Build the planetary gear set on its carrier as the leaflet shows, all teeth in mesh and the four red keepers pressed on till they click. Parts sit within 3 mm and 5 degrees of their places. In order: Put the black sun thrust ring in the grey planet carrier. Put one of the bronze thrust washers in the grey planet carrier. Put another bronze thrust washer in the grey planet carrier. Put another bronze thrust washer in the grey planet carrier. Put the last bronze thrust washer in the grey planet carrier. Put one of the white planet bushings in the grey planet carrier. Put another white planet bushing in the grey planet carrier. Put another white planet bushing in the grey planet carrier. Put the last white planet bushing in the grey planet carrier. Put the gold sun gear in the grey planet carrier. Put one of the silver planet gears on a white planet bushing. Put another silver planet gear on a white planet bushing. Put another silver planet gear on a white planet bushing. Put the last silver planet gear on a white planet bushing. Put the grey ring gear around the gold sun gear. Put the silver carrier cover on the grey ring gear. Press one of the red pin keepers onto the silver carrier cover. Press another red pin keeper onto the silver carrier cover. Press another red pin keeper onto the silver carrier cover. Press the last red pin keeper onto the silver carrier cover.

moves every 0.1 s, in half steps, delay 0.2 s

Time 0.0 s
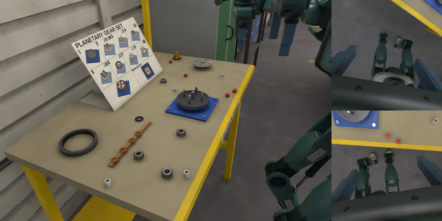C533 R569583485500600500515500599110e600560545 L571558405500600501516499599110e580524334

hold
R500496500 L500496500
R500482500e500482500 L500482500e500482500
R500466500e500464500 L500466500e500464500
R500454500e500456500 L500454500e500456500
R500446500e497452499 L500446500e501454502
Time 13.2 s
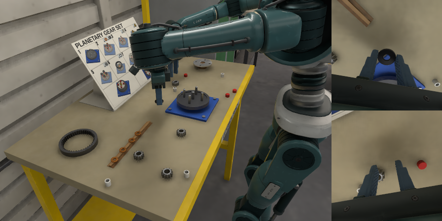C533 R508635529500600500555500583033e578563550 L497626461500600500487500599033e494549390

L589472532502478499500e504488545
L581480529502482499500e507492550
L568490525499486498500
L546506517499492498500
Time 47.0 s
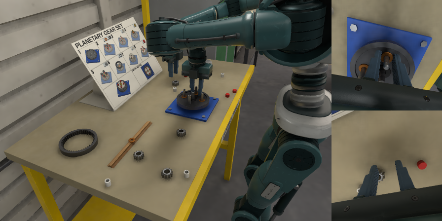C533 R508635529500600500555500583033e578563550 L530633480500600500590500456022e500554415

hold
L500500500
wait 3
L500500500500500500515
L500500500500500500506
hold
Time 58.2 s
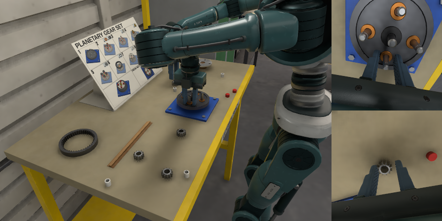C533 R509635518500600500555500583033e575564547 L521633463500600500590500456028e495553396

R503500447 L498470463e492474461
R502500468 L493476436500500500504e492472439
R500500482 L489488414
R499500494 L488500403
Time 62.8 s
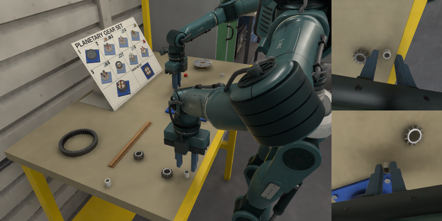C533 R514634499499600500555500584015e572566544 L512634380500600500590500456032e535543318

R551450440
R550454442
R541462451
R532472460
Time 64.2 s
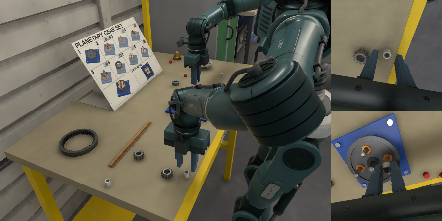C533 R530621480500600500555500584015e569564543 L512634380500600500590500456032e535543318

R504506498
R503504501
R503504501
R504506498
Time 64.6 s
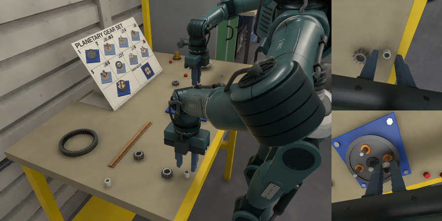C533 R530622480500600500555500583015e570564543 L512634380500600500590500456032e535543318

R502510499
R500512500
R500512500
R500510500
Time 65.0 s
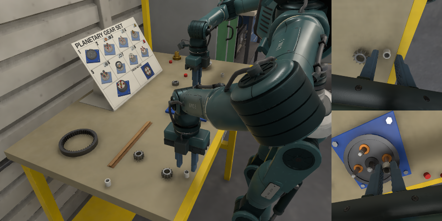C533 R531623480500600500555500583015e570565543 L512634380500600500590500456032e535543318

R500510500
R500512500
R500512500
R500510500
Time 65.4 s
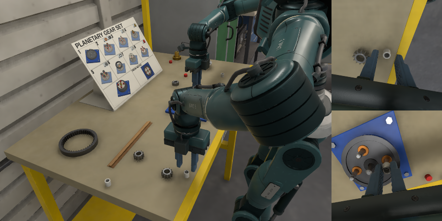C533 R531626480500600500555500584015e570566543 L512634380500600500590500456032e535543318

R500510500
R500512500
R500512500
R500512500
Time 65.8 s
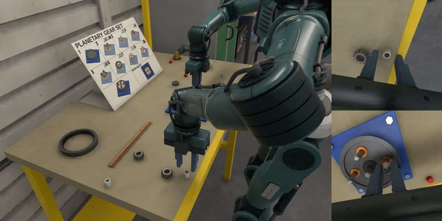C533 R531628480500600500555500584015e570567542 L512634380500600500590500456032e535543318

R500512500
R500510500
R500508500
hold
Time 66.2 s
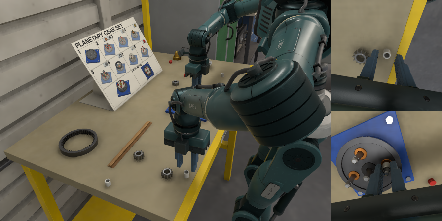C533 R531631480500600500555500583015e571568542 L512634380500600500590500456032e535543318

hold
R500502500500500500514 L500510496
R500502500500500500507 L498520492
L499524494
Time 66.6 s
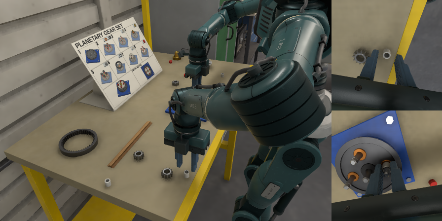C533 R531631480500600500555500584015e571568542 L512635380500600500590500456032e535543318

L501522497
L499518498
R500498500 L498512501500500500475
R500488500 L500506500
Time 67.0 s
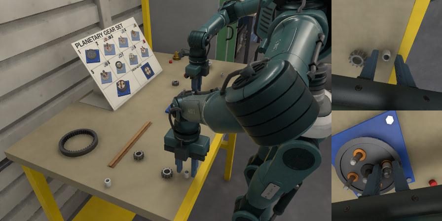C533 R531632480500600500555500584022e571569542 L512640379500600500590500456032e533544319

R500474500
R501454502
R503438505
R510440515
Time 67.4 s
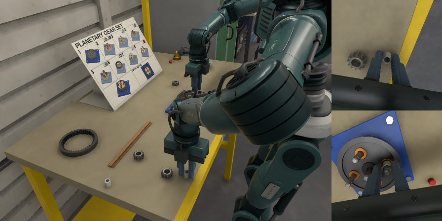C533 R531628480500600500555500584022e570566543 L512641379500600500590500456015e532544319

R521456530499500498510
R534480548
R544500563500500500500 L501498502
R549516574 L501490506
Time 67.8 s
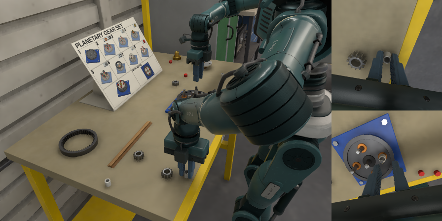C533 R534616485500600500555500583030e575561549 L512641379500600500590500456015e533544319

R553526581 L500480513
R557530584 L501474539
R559530585 L504470567
R556530582 L505472587
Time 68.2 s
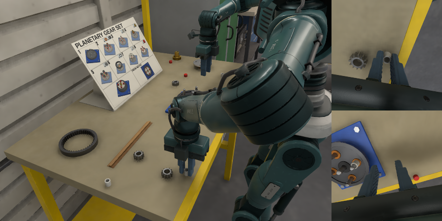C533 R545620501500600500555500583032e595560560 L512638381500600500590500457015e531544320

R557530584 L504474598
R556530582 L505478602
R553530581 L505478602
R546526571 L505478602
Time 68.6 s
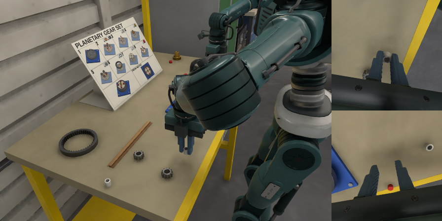C533 R558627519500600500555500583032e617556566 L513632400500600500590500456015e514546335

R540524558 L505476602
R528524540 L505478600
R517522525 L505478600
R507516510 L505478602
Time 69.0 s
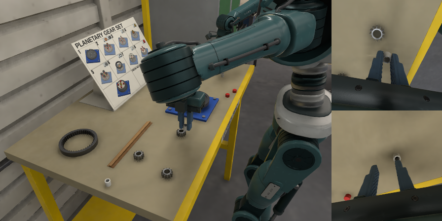C533 R567632533500600500555500583032e630553566 L514627423500600500590500456015e500547356

R501508502 L505476602
L505476602e482490604
L504476603e489488601
L505478600
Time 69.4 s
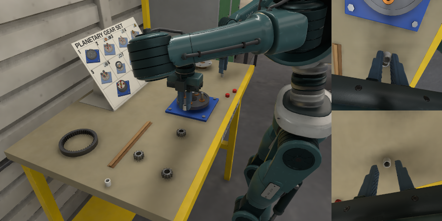C533 R568635535500600500555500583032e631554566 L516622445500600500590500457015e494547379

L505480598
L504490585
L503500570
L502512546
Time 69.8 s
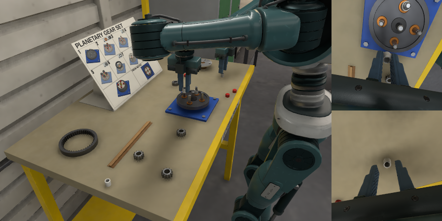C533 R568635535500600500555500583032e631554566 L517617467500600500590499456015e495546399

R500500500 L501520524
L500520509
L501512502
hold
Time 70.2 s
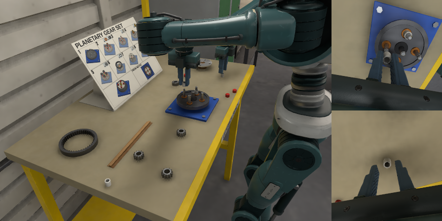C533 R568635535500600500555500583032e631554566 L517620476500600500590500456015e496549405

hold
hold
L497502499
L497504499
L499508498
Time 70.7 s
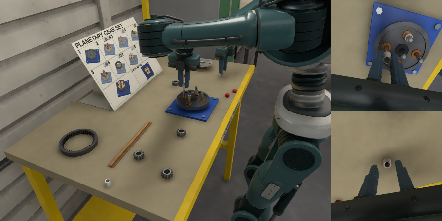C533 R568635535500600500555500583032e631554566 L517621476500600500590500456015e496549405

L500510500
L500510500
L500510500
L500512500
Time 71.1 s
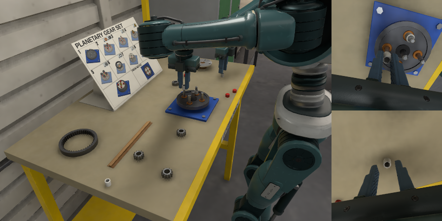C533 R568635535500600500555500583032e631554566 L517623476500600500590500456015e496550405

L500512500
L500512500
L500514500
L500514500
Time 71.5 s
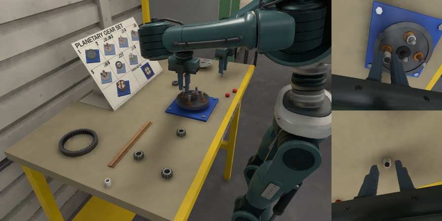C533 R568635535500600500555500583032e631553566 L517625476500600500590500456015e496552405

L500510500
L500510500
L500512500
L500512500
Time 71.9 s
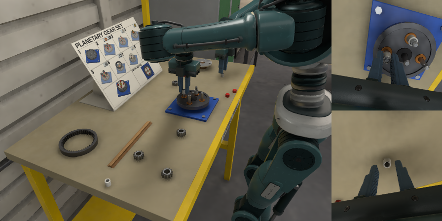C533 R568635535500600500555500583032e631554566 L517628476500600500590500456015e497553406

L500510500
L500508500
L500508500
L500506500
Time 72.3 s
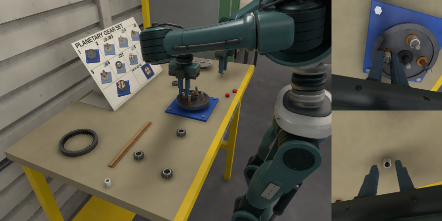C533 R568635535500600500555500583032e631554566 L517630476500600500590500457015e497555406

hold
hold
R500510500 L500504500500502500515
R501520502 L500504500500502500507
R503524501 L500502500
